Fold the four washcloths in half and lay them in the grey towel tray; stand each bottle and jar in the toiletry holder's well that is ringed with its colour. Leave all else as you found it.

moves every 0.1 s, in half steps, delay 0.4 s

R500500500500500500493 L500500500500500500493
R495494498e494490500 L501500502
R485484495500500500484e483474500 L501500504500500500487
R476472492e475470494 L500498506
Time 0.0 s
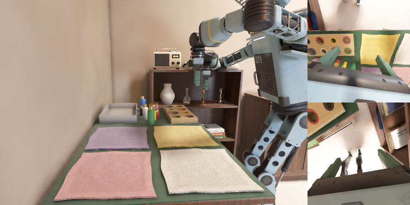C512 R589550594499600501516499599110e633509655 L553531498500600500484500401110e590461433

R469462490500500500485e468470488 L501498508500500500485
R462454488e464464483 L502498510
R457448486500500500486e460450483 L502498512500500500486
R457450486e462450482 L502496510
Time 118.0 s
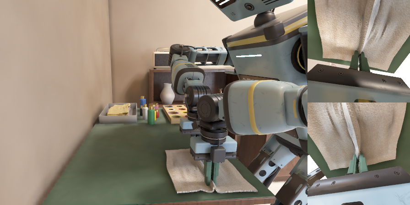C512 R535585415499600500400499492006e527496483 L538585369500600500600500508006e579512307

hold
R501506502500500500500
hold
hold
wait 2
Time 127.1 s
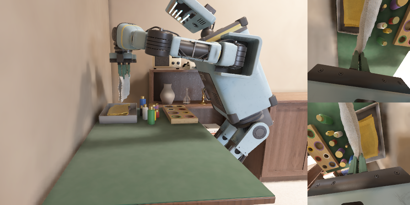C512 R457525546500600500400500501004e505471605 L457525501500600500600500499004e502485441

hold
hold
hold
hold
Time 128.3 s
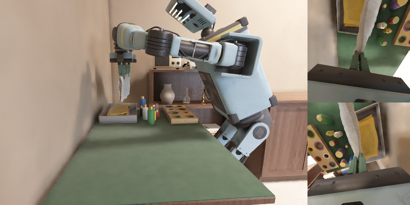C512 R457525546500600500400500501004e505471605 L457525500500600500600500499004e503485441

hold
hold
hold
hold
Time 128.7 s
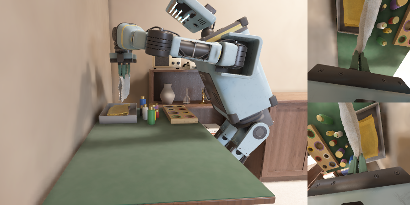C512 R457525546500600500400500501004e505471605 L457525500500600500600500499004e503485441

hold
hold
hold
hold
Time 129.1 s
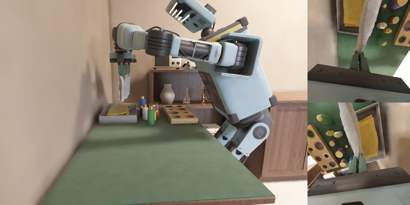C512 R457525546500600500400500501004e505471605 L457525500500600500600500499004e503485441

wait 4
R495502504 L495502504
R488506509501500502500 L490506508501500502500
R484508514499500504500 L486510514499498504500
R480510516500498506500 L485510516499498504500
R476512517500498506500 L481510519500500506500
R474512518500498506500 L477512519500498506500
R473512520500498506500 L478514521500498506500
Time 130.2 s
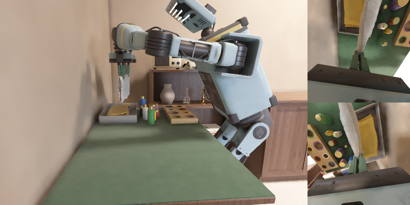C512 R456525547499600500400499501004e505472606 L455526501499600500600501500004e502486443

R474514522500498506500 L478514521500498506500
R473514520498498507500 L476514521498498507500
R473512520498498507500 L478512521498498507500
R473512520500498506500 L478512521501498508500
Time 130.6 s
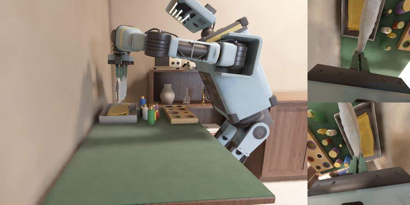C512 R451528551495600500400495499004e505474607 L451528506495600500600505501004e501486448

R473514520501498508500 L477512519501498508500
R473514518501498508500 L475514520500498506500
R473512520498498507500e498502505 L476514521500498506500
R473512520498498507500 L478512523500498506500
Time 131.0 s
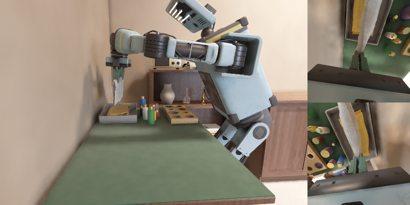C512 R445531556491600499400491498004e505477609 L446531510491600499600509503004e500487453

R473512520501498508500 L478512521499498509500
R473512520501498508500 L478514521499498509500
R473512520500498506500 L478514521500498506500
R473514520500496506500 L477512519500498506500
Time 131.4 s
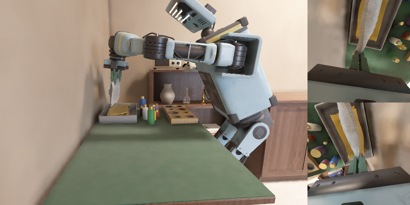C512 R439534560486599499401486496004e505478610 L441534515486599499599514504004e499488459

R473514520500496506500 L478512521500498506500
R473512520498498507500 L476512521500498506500
R474512518498498507500 L477512519501498508500
R478516516500498506500 L481516518500498506500
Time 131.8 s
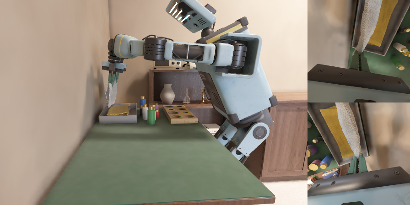C512 R433537564481598499402481495004e504481611 L436537519482598499598518506004e499490466

R483520512500498506500 L488520513499498504500
R492528507 L492528507
R499532503 L499532503
R504532501 L504532501
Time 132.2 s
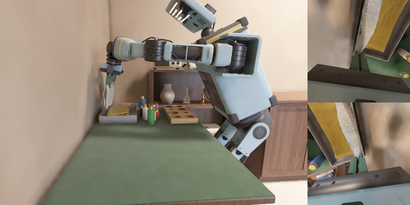C512 R428540569477597498403477493004e504483612 L431540523477597499597523507004e500491473

R509530501e500502506 L508528499
R517528500500500500500e505502515 L517528500
R524522502e506504521 L524522502
R529520502 L526520501
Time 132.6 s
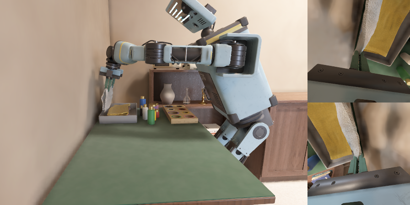C512 R426546570475597498403475492004e504487613 L430546525476597498597524507004e500495474

R529518502 L529520502
R527520503 L529522502
R527524503 L526524501
R526524501 L524524502
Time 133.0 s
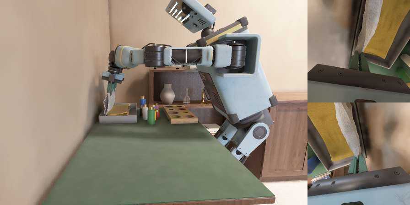C512 R430552570476597498403475492004e505487617 L434552525476597498597524508004e499497469

R526524501499500498500 L524522502
R526524501 L526524501499500498500
R525524504501500497500 L526524501
R527524503501500496500 L527524503501500496500
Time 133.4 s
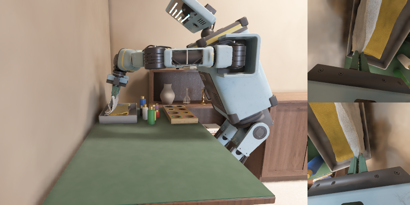C512 R436556571475597498403475492004e507488621 L440557526476597498597524508004e499500465

R526524501 L526524501
R526524501501500497500e506502511 L526524501501498496500
R527524503501500496500e505498509 L526524501
R527524503e503504508 L526524501499500498500
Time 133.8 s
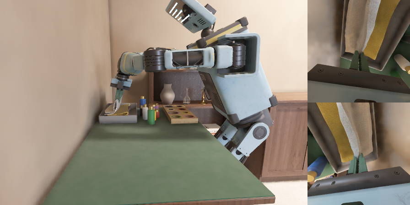C512 R441561571477597498403477492004e508490624 L445561526477597498597523508004e499502463

R527524503501500497500 L526524501499500498500
R524522502501500497500 L525522504501500496500
R522518501499500496500 L522520503
R517516500 L517516500
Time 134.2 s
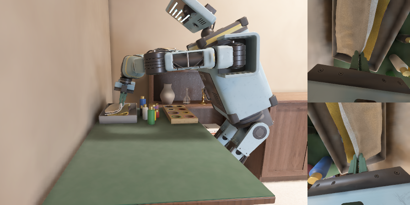C512 R448567572480598499402480492004e509491626 L451567526480598498598520508004e499505461

R511510502 L513510500499500498500
R507506502 L506506500
L503502501
R502502499
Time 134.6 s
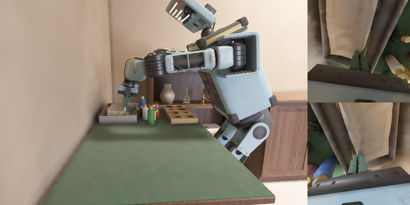C512 R453571572482598498402482492004e510493628 L456571527482598498598518508004e500507460

hold
R500500500502500499512 L500500500502500499512
R502498499 L503498501
R506496500501500497511 L506496500502500499522
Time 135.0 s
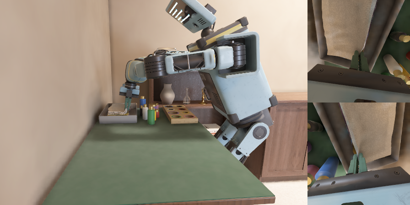C512 R454572572482598498402482492004e510493629 L458573527482598498598518508004e500508460

R509496501 L509496501
R508496499500498500504 L509496501500498500521
R506496500 L507494502
R504492501 L504490501
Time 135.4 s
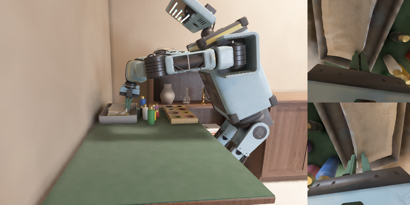C512 R455572572483599499402483492026e510493629 L458572527483598499598517508009e500508459

R504484501 L504484501
R506476500 L506478500
R506468498 L506468498
R502462495499500498506 L502460495500500500506
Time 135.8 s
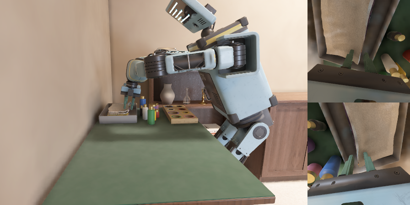C512 R456571572483599499402483491030e511492629 L460571527483598499598517509030e500507458

R499456492501500496500e501474496 L505454485501500496500
R498452488500500494506e495474487 L508450474500500494510
R500452481501500491500e494478483 L513448459499500492500
R500452477501502491505e492476477 L518446449501500491504
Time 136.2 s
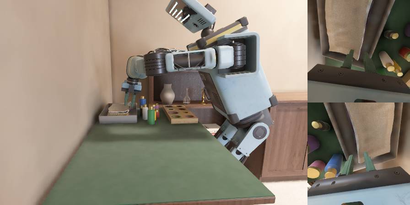C512 R457564572483599499402483491034e511489631 L461564527483598499598517509030e499504457

R499450473501500491500 L521446439501500491500
R498454471501500491504 L522450432500500489505
R497458467501500491500 L523454428500500489500
R497462467502500493504 L523458428501500491503
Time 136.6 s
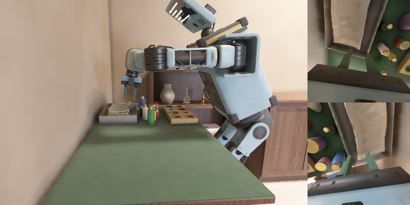C512 R457554568489599499401489492045e510484627 L464553519488599500599512509044e500498449

R499466467502500493500 L524462425501500491500
R497470467499500492500 L526468425499500492503
R498478471500500494500 L521478435500500494500
R498486477501500496500 L516484450500500494500
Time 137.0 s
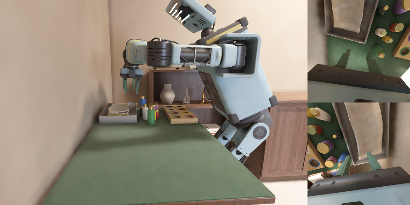C512 R457544561495600500400495492053e507480620 L469542503494600500599506509052e504494434

R498494488 L509492473
R499500496500500500503 L504498492
hold
hold
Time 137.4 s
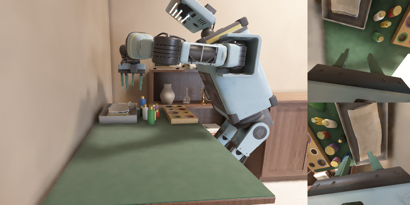C512 R456539555500600501400500492053e505479613 L474537489499600501600501509055e510493422

hold
hold
B498502501
B494506502
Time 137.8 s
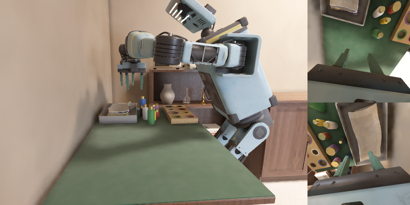C512 R456539554500600501400500492056e505479612 L474537488500600500600500509055e510492422

B487512504
B480519507
R505496496500500500500 B473525509
B469529510
B466531511
B464533512
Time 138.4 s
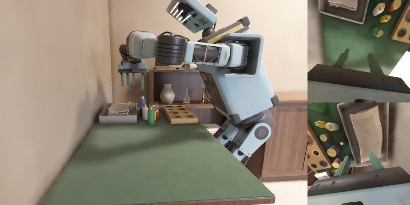C512 R459540550500600500400500491056e509479606 L478537484500600500600500510055e516492416

B463534512
B465532512
B468530511
B471527510
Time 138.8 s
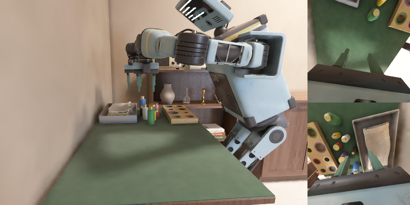C512 R473539532500600500401501487056e521479590 L493537467500600500599500513055e535492399

B476523508
B482517506
B489510504
B495504501
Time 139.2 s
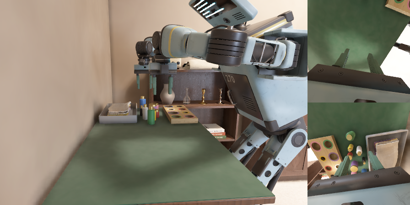C512 R488539514500600500401500484056e534479574 L511536449500600500599500516055e554492384

hold
hold
hold
hold
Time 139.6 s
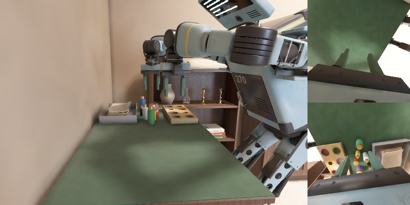C512 R495539505500600501402500482056e539479568 L519536441500600501598500518055e561492378

hold
hold
R500502500500506500500
R500504500500514500500
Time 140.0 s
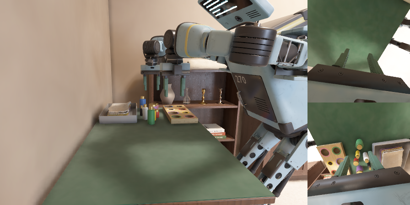C512 R495539506500600500402500482056e538479568 L519537441500600500598500518055e561492378

R500504500500520500500
R500506500500524500500
R500506500500528500500
R500508500500530500500
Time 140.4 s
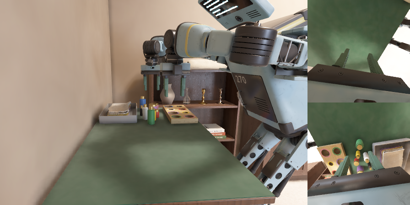C512 R495539505500600500401500487056e539479568 L519537441500600500598500518055e561492378

R500508500500532500500
R501508502500534500500
R501506502500532500500e500492500
R500508500500532500500
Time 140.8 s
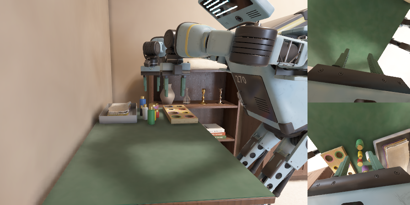C512 R495541505500600500400500508056e538480568 L519537441500600500598500518055e561492378

R501508497500532500500
R500506500500532500500
R501508502500532500500
R500508500500532500500
